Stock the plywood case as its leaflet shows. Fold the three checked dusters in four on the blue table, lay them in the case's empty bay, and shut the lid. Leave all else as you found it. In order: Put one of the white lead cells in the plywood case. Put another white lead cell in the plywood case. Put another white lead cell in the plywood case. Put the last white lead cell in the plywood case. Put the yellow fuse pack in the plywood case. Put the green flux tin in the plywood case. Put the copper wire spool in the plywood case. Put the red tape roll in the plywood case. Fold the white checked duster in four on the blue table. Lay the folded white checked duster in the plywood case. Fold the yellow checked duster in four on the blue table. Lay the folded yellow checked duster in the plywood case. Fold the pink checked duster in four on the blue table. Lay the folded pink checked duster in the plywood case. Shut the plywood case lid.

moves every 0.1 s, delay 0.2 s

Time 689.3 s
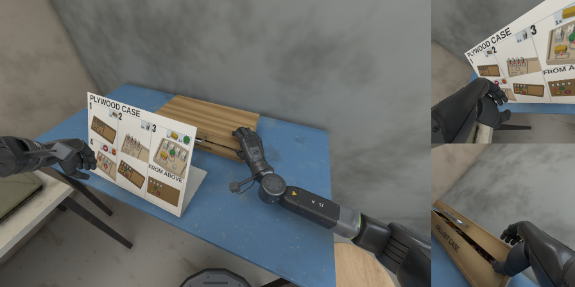C546 R520614363473556578489418555051t515515625i521581626m504581625r487581622l472583610e604604271 L415593317500600500508500400017t515469624i521438625m504437625r487437621l472435609e363550235 E500542

R501501497t500498500
R501501496t500496500
R501501496
R501501495t500495501
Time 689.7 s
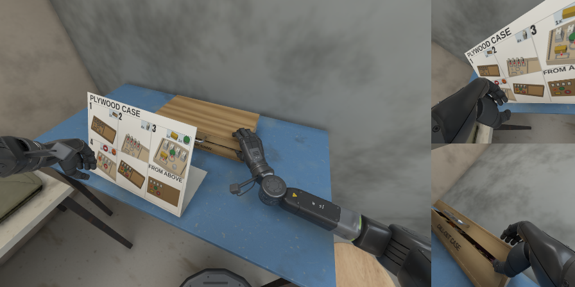C546 R520615362473556578488418555049t515517624i521581626m504581625r487581622l472583610e604604271 L415593317500600500508500400017t515469624i521438625m504437625r487437621l472435609e363550235 E500542

R501502495t500494501e502499499
R500502494e502499499
R500499494t500498500
R500499495t500501500
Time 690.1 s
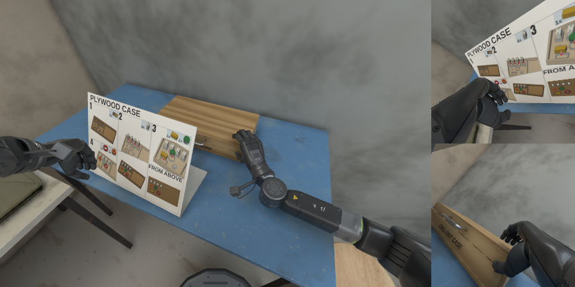C546 R520615360473557578488418556053t515513624i521581626m504581625r487581622l472583610e605604270 L415593317500600500508500400017t515469624i521438625m504437625r487437621l472435609e363550235 E500542

Rt500502500
R501500499
hold
hold
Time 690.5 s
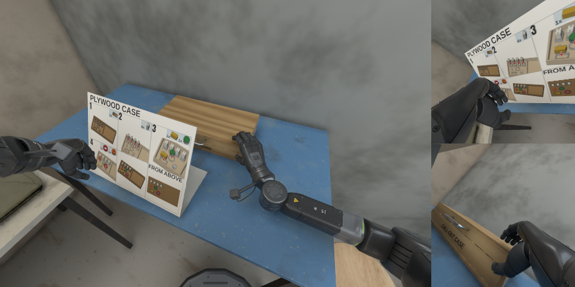C546 R520615359473556578488418556054t515512625i521581626m504581625r487581622l472583610e606604269 L415593317500600500508500400017t515469624i521438625m504437625r487437621l472435609e363550235 E500542

R506492492t500497500i500503500m500503500r500503500l500503500 L501498498t500503500i500496500m500497500r500496500l500496500
R511484485t500492500i500508500m500509500r500509500l501505500 L500497497t500509500i500491500m500491500r500491500l500491500
R516479480t500486500i500513500m500514500r500514500l500512497 L500497496t500514500i500486500m500487500r500487500l500487500
R518480480t500484500i500516500m500516500r500514500l500514495 L500497496t500517500i500484500m500484500r500486500l500484500
R521481481t500483498i500516499m500516500r500513500l500512495 L500497496t500517500i500483500m500484500r500484500l500483500
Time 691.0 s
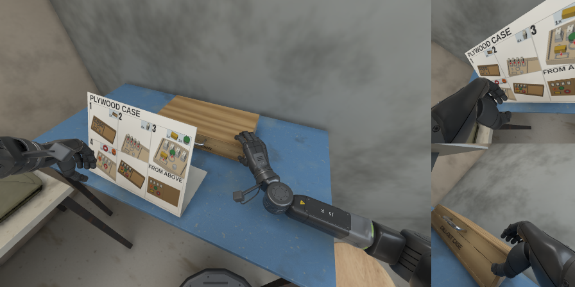C546 R523612355473556578488418556065t515507625i521587626m504587625r487588622l473589609e608602267 L415593316500600500508500400029t515475624i521431625m504431625r487431622l472429609e363550234 E500542

R525482482499499499500m500511500l500507496e527476486 L500497496t500517500i500483500m500483500r500484500l500484498
R530484482498499498500r500507500l499505497e530469483 L500497497t500517500i500484500m500483500r500482500l500487496
R533484482498498497500 L500497497t501514500i500484499m500483500r500483500l500489495
R535485482497498497500l500501500 L500497497t500513499i500489499m500487500r500490500
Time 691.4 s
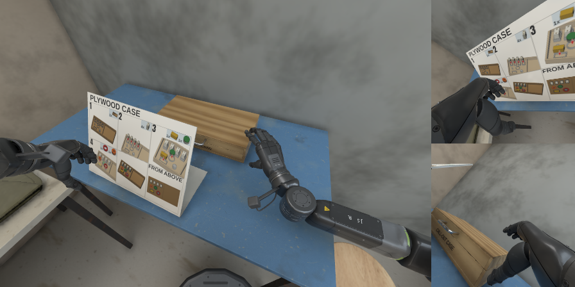C546 R531604347473557577487418556096t515489623i521604625m504606626r487603622l473602603e617596262 L414592315500600500508500400073t515497624i521409626m504409626r487410622l472406608e363549232 E500542

R537486482497499498500 L500498497i500494499r500493500l500494497
R537486482497499498500l500501500 L500498497
R537486483497499497500 L499498497
R537485483497498497500 L499497497
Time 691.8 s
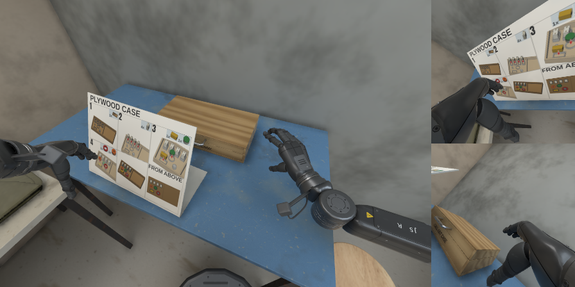C546 R545599340473561575484421559096t515488623i521604625m504606626r487607622l472604602e629581253 L414591314500600500508500400096t515512623i521395624m504394626r487395622l472397603e362549231 E500542

R538485483497498497500l500501500 L499497497
R537486483497498498500 L500498497
R535487484497499498500 L500499498
R522491489 L500499499
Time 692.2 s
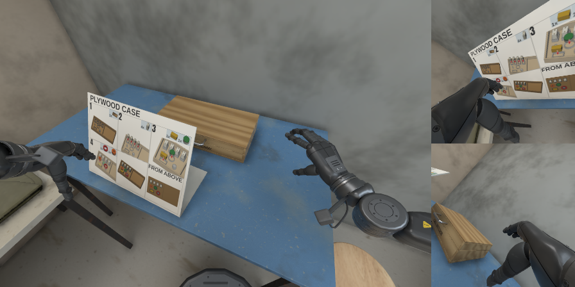C546 R560593333474565571479424561096t515488623i521604625m504606626r487607622l472604602e637560240 L413590313500600500508500400096t515512623i521394624m504394626r487393622l472396603e362549229 E500542

R509496496499500499500
R501500501
hold
hold
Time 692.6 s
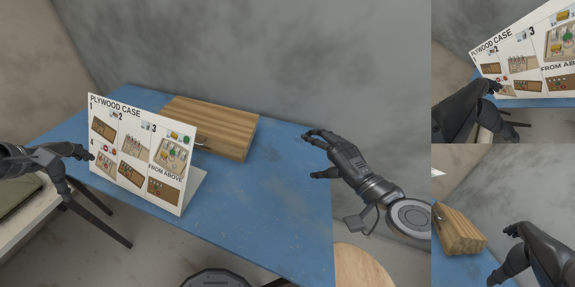C546 R567590329475567570477426563096t515488623i521604625m504606626r487607622l472604602e638545232 L413590312500600500508500400096t515512623i521394624m504394626r487393622l472396603e363549229 E500542

hold
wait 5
R499500502
hold
hold
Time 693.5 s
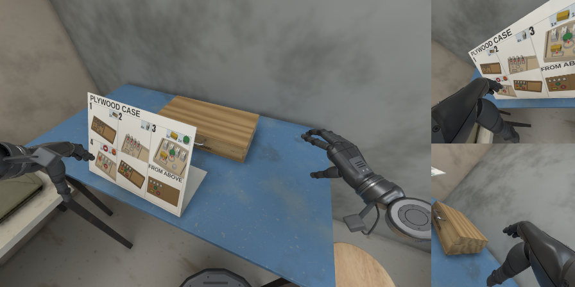C546 R568590329475567570477426563096t515488623i521604625m504606626r487607622l472605602e638545232 L413590312500600500508500400096t515512623i521394624m504394626r487393622l472396603e362549229 E500542

hold
hold
hold
hold
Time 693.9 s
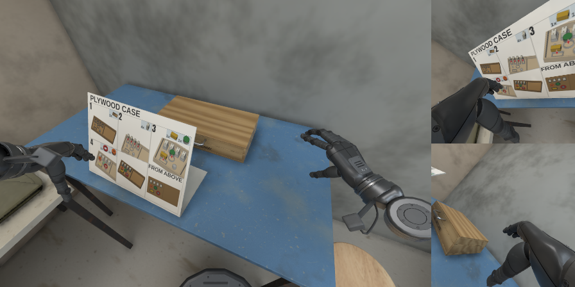C546 R567591329475567570477426563096t515488623i521604625m504606626r487607622l472605602e638545232 L413590312500600500508500400096t515512623i521394624m504394626r487393622l472396603e362549229 E500542

hold
hold
hold
hold
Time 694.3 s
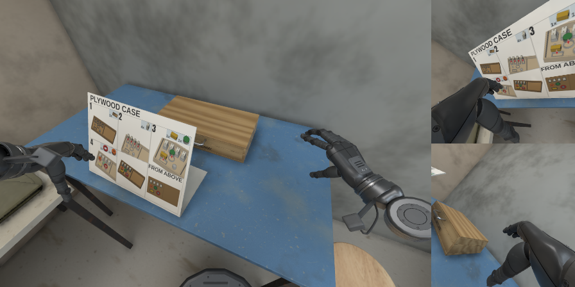C546 R567591329475567570477426563096t515488623i521604625m504606626r487607622l472605602e638545232 L413590312500600500508500400096t515512623i521394624m504394626r487393622l472396603e362549229 E500542

done
